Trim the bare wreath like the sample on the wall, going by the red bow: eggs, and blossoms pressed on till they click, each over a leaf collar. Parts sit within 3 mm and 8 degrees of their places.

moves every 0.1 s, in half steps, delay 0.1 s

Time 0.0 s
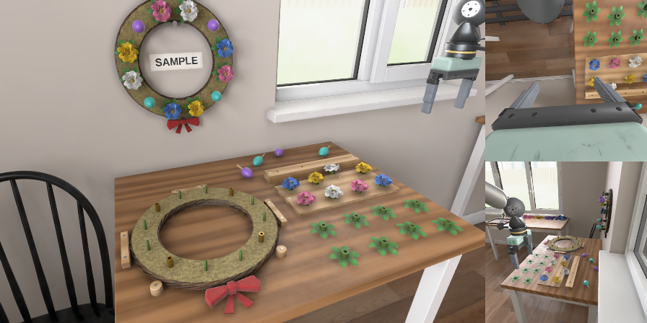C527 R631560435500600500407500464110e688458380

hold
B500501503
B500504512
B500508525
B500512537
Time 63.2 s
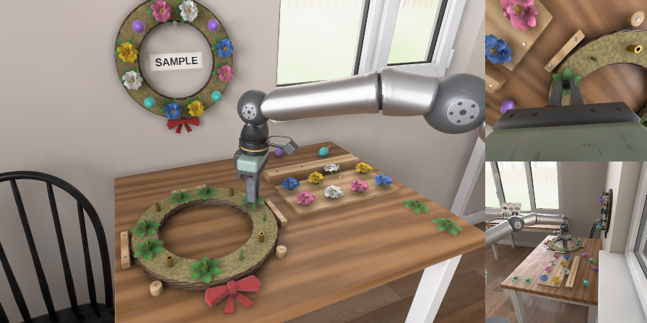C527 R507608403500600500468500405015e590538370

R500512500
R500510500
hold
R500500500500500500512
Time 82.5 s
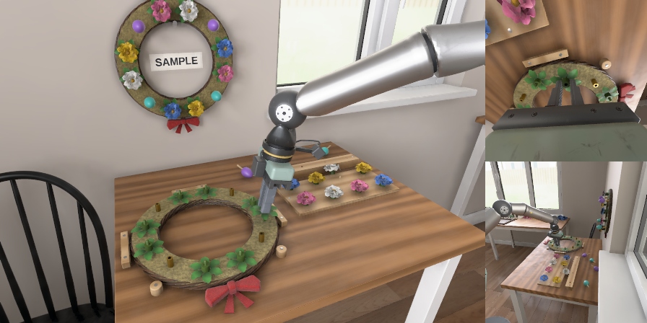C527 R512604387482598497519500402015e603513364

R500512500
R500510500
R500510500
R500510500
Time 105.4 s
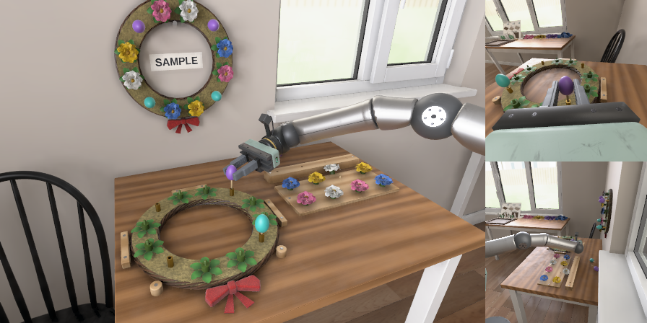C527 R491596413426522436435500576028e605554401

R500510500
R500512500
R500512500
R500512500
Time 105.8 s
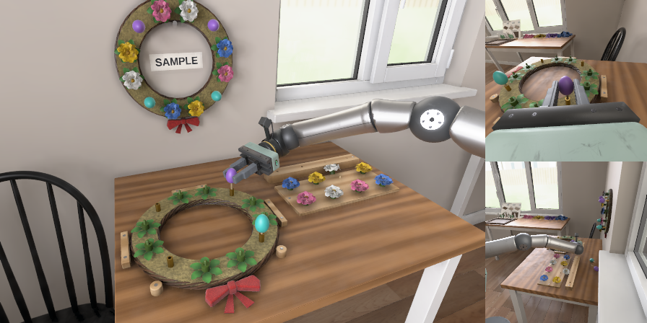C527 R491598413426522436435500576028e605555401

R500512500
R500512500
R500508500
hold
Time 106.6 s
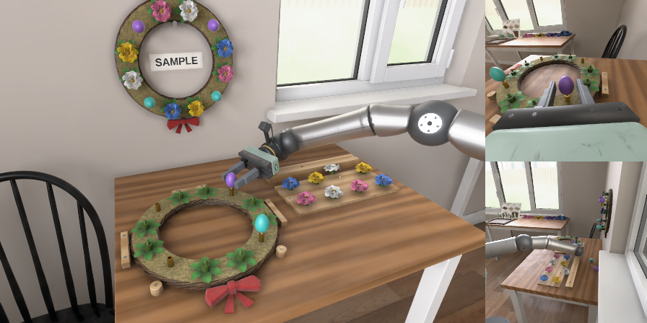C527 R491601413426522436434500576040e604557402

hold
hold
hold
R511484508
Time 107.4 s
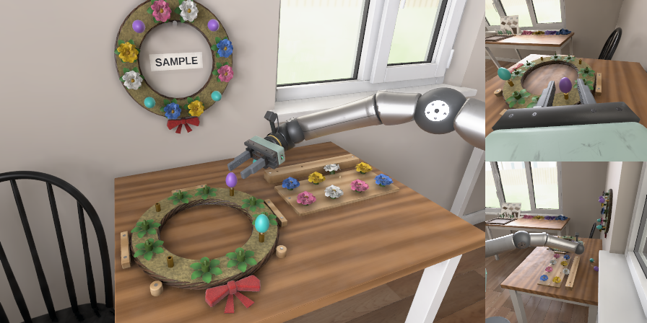C527 R496595419426527439436496576043e607551403

R533498559551512491500
R533504559556510488500
R533504559557508484500
R533504558557506481500
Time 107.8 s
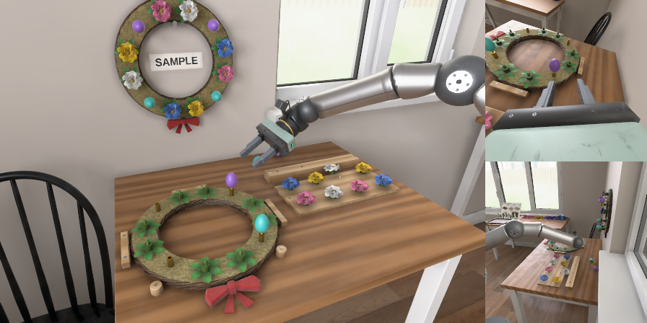C527 R505595434426556463440469574043e613531399

R532504556557504479500
R533504558556502477500
R533504558553502476500
R534504557552500475500e476478451
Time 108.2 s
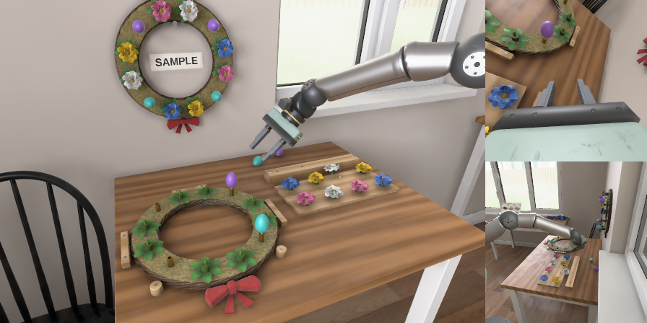C527 R513595446436577493435451558043e612522391

R535506558552500470500e471488450
R534504557550498466500
R535504558548498466500
R535504558547498464500
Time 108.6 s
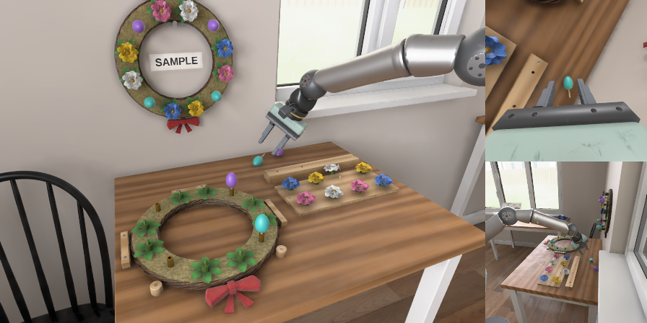C527 R521596459456587523422450538043e606521381

R535504558545498460500
R536506560543496457500
R537508562542496457500
R537512562534498461500
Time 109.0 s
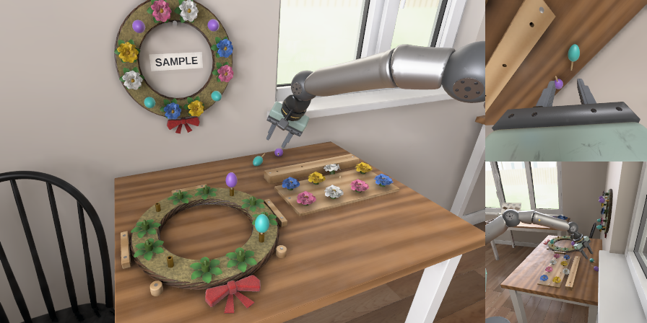C527 R528597471478586547409464523043e599526376

R533518559528500466500
R520528546516502479500
R503530525
R501522511502500499500
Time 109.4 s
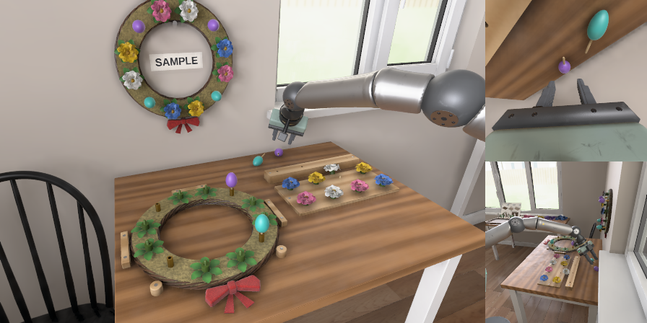C527 R534602483495579561404480519043e594539378

hold
hold
hold
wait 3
R496514506
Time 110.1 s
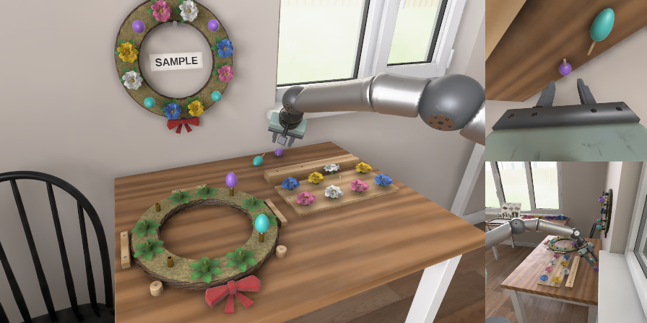C527 R534603483495579561404480518043e593540378

R495530512
R495538513
R496534511
R496530511
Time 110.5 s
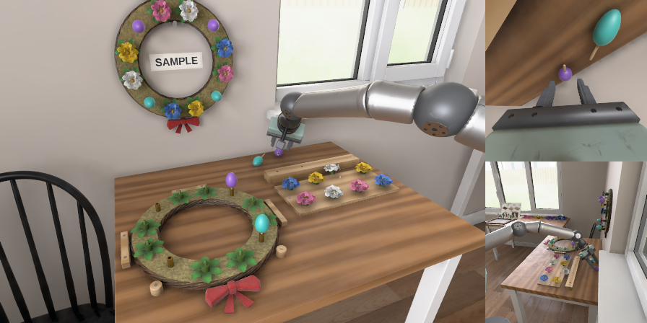C527 R533609485495579561404480518043e593546381

R495526509
R498514505
hold
hold
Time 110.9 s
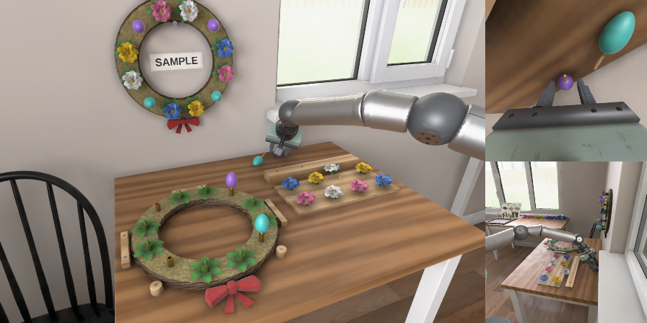C527 R533613487495579561404480518043e593549383

hold
R498500501500500500460
R498500501500500500460
R500500500500500500462
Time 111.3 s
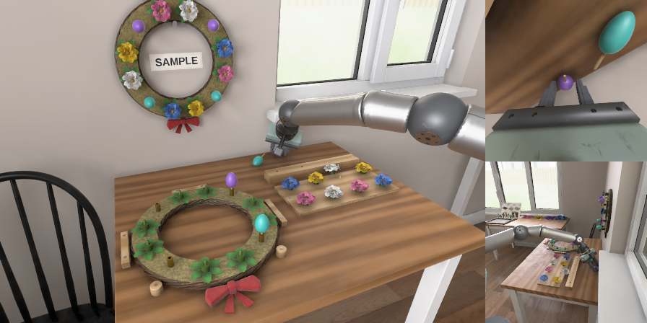C527 R533613487495579561404480518028e593549383

hold
hold
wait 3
R503480492
R505458482
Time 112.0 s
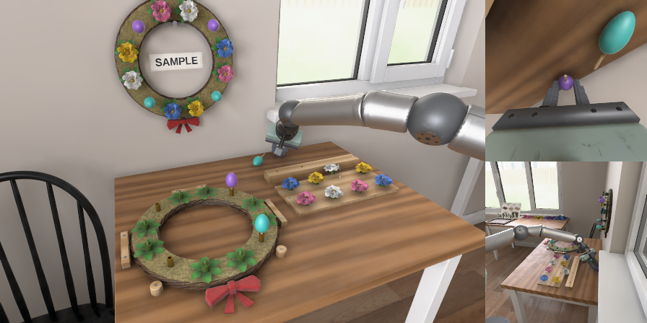C527 R533612486495579561404480518028e593547382

R507438465
R509436446499500498500
R511448419500500496500
R511468399499498494500
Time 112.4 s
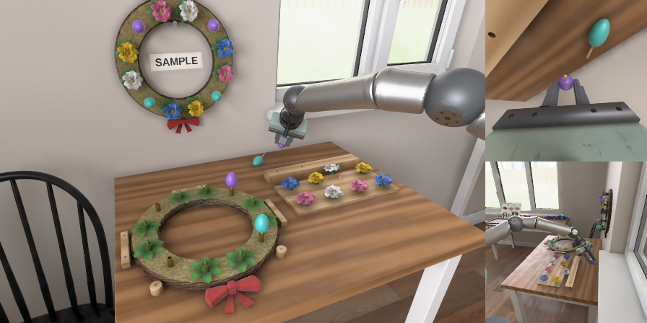C527 R534600477495579561404480518028e593536374

R508482389499498494500
R507488387498498492500
R506494386498498492500
R507496387498500492500
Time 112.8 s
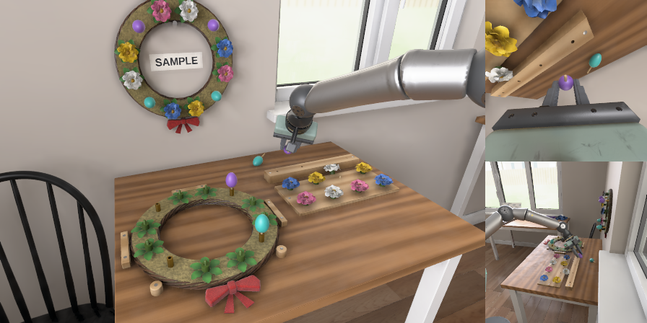C527 R536596450497580560402485515028e594521349

R506498386498500492500
R507502387498498492500
R505504386499498494500
R505506386499498494500e515490417
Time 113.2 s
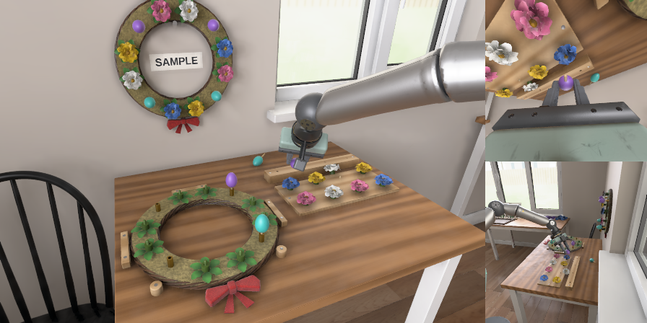C527 R537596428500580560402490514028e596516335

R506508386498498492500e517494421
R507512387498498492500
R506516390498498492500
R505522393499498494500
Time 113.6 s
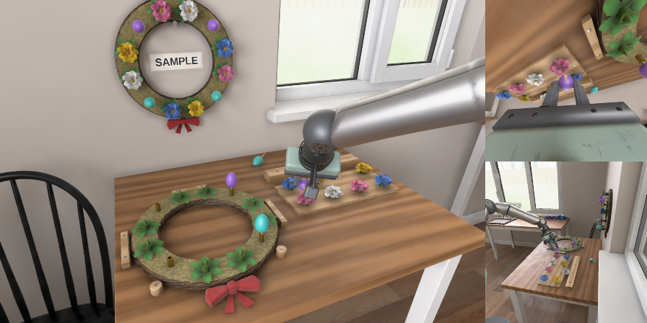C527 R538598403503581559401495512028e600514317

R505528406497498495500
R504532422498498496500
R503534452
R501534475499500498500
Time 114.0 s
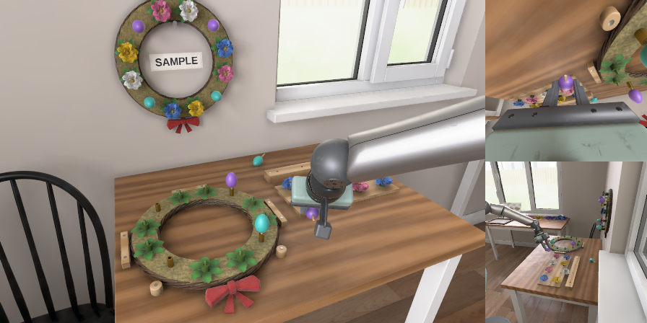C527 R539604383505581558401498511028e603515305

R500530496
R500526504
R502522508
R502520508
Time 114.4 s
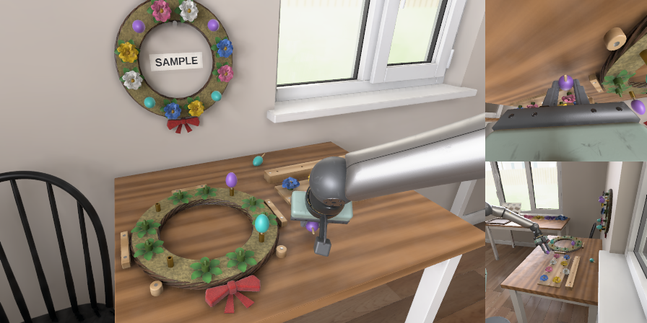C527 R539611383506581558401499511028e601519304

R500512504
R500504500500500500516
R500500500
hold
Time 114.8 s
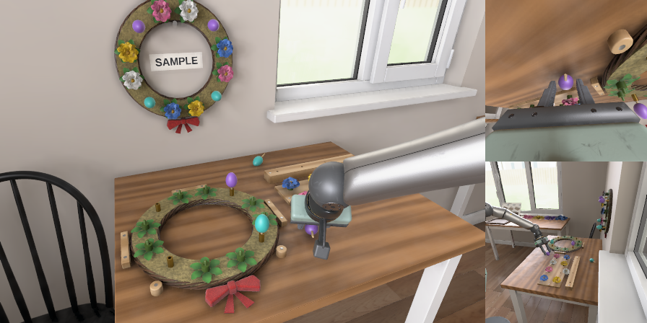C527 R539613383506581558401499511044e600520304

hold
hold
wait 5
R499478494
R500458487498500501497
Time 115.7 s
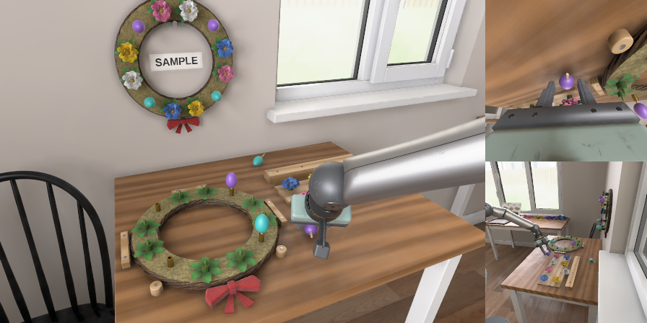C527 R540612383506581558401499511044e601519304

R499458489486500503500
R499470498470500503500
R501480506456502506500
R501488506446502508500
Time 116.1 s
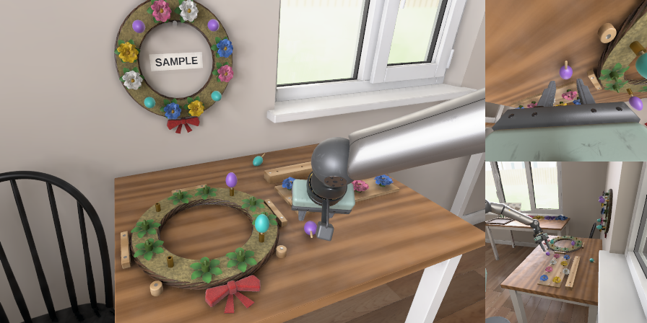C527 R539605381504587549401498511041e605511310

R500492509440502509500
R499492507440502509500
R498492505440502509500
R498492505439502507500
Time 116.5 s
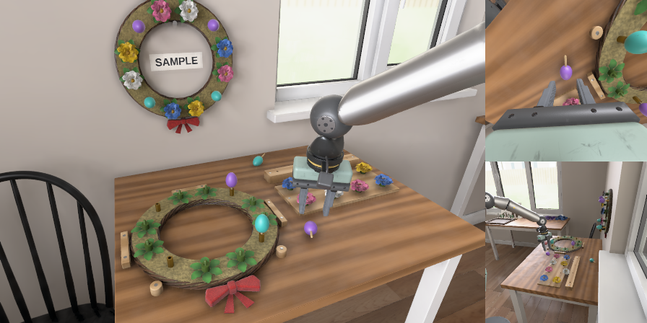C527 R540603383498600509401497514041e608502334

R501492506439502507500
R501494506441502507500
R500496509444502505500
R500500509451502504500e483540571
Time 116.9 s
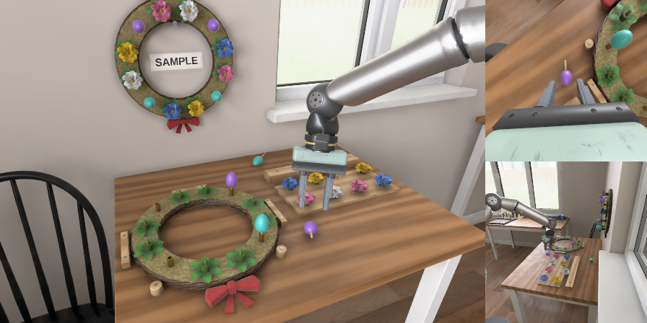C527 R539600384492592461401498517041e607507360

R500514500468502502500
R499526494
R500520496496500500500
R500508500498500501500
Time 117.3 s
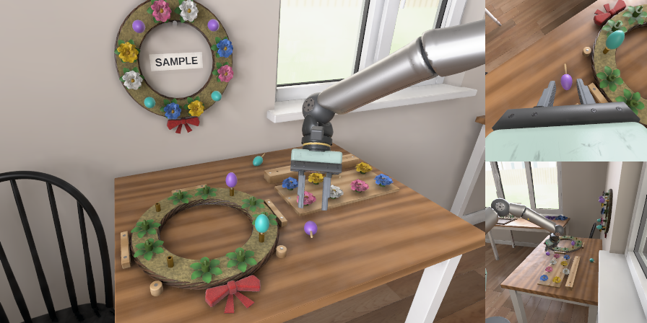C527 R539603385490582444402500518041e605511365

hold
hold
hold
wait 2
R499514494
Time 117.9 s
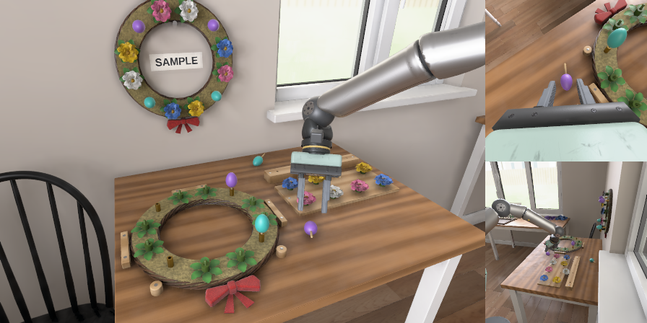C527 R539604385490582443402500518041e605512366

R497530486
R497538484
R498536487
R499532489
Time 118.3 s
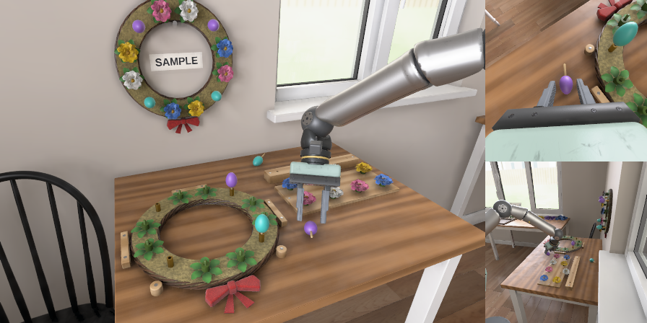C527 R539611382490582443402500518041e603514365

R498526492
R500514496
hold
hold
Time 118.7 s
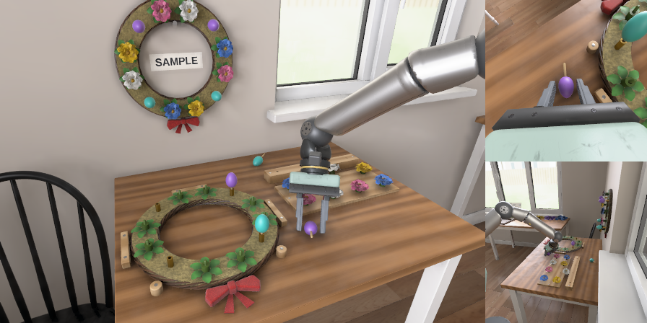C527 R539615380490582443402500518041e601516365

R500500500500500500460
hold
hold
hold
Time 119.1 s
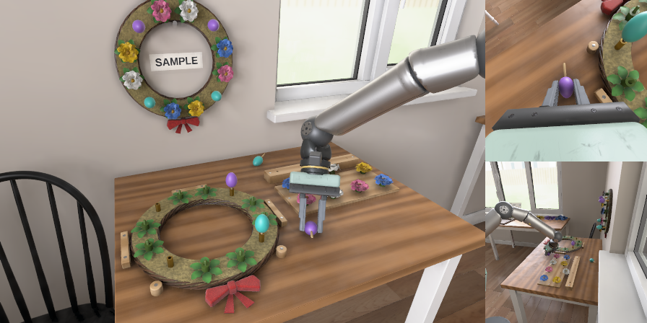C527 R539615380490582443402500518028e602515365

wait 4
R500488500
R500474500
R494460501
R483450502503498505500
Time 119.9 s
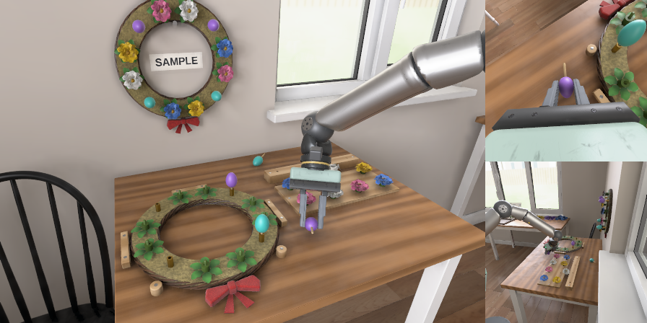C527 R538610380490582443402500518028e603513365

R458442505510492520500
R436440509517486534500
R424452513520482541500
R424464513524480544500
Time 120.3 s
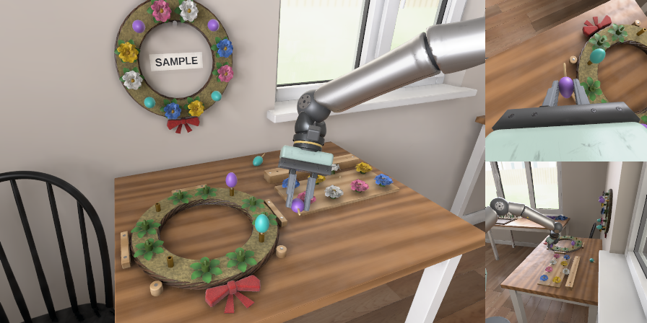C527 R526597382476584451403477507028e606509363

R424474513528480544500
R426478512533480544500e500496487
R426482512534480541500
R427484514535480541500
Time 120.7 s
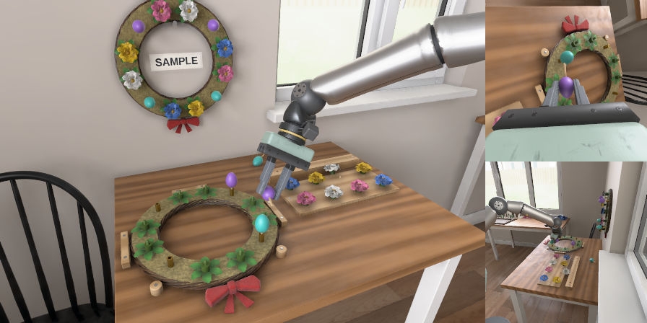C527 R509592385456583465416448483028e606509361

R427486514538482537500
R428488513540484536500
R428490513544484534500
R427492515544484532500
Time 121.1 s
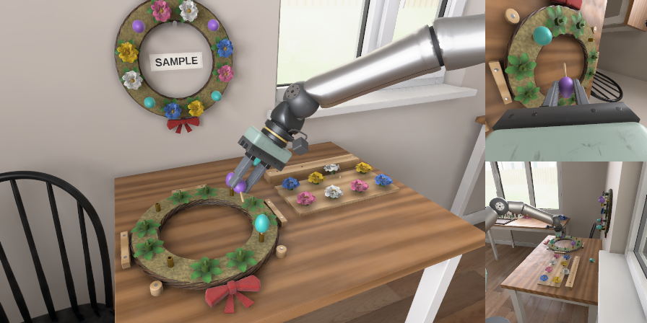C527 R495590388440578480433438459028e605510360

R427494514545484529500
R429494515547486528500
R429496515551488526500
R427496515552488524500
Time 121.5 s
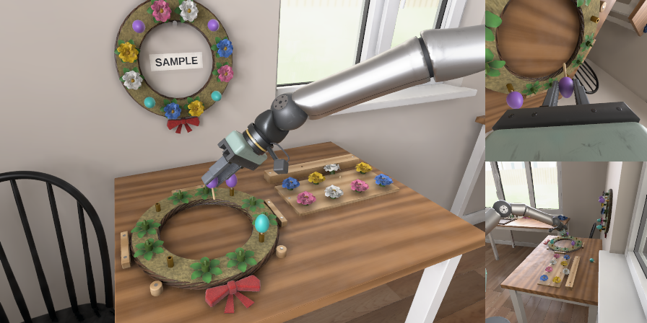C527 R479588391426567498453446431028e601514360

R427500514553490521500
R427500514553492521500
R424502513553494518500
R424506517553496517500
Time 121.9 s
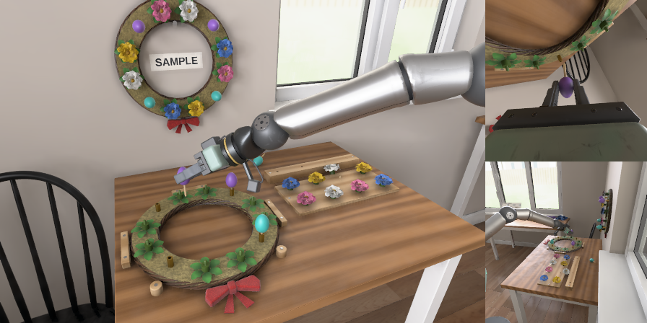C527 R461587395415550518466476409028e592527360

R425514515548498512500
R431522514540500509500
R453528499523500506500
R479532497
